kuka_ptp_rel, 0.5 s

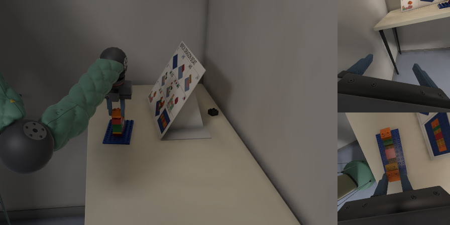R joints 29 53 -45 122 -120 83 -11, 611 -231 893, 12 25 -96, 90 -43 0, 31. L joints -54 0 0 132 1 -9 151, 328 241 771, 93 0 -37, -17 -88 -44, 110. Torso joints 785. Base. Camera 189 -1499 1471, 41 82 -40, 90 -43 3

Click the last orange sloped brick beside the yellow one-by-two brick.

R: PTP_REL {A1 -0.60, A2 -0.23, A3 -0.44, A4 -0.90, A5 -0.72, A6 -0.96, A7 -0.57}
R: GRIP(20.8)
L: PTP_REL {A1 0.07, A2 -0.02, A3 -0.01, A4 0.01, A5 -0.02, A6 -0.13, A7 -0.02}
